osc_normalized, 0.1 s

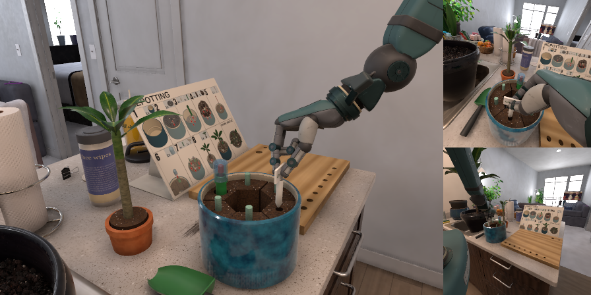R 308 423 1120, -17 51 -84, 94 35 2, 0, tips 15 41 124, 16 55 125, 7 44 66. Base. Camera -84 759 1358, 82 -45 -36, -49 -87 -3

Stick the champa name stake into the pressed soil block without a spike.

[-0.001, -0.001, -0.021, -0.020, -0.004, 0.015, 0.99, 0.000, 0.000, 0.000, 0.000, 0.000, 0.000, 0.000, 0.000, 0.000, 0.000, 0.000, 0.000]
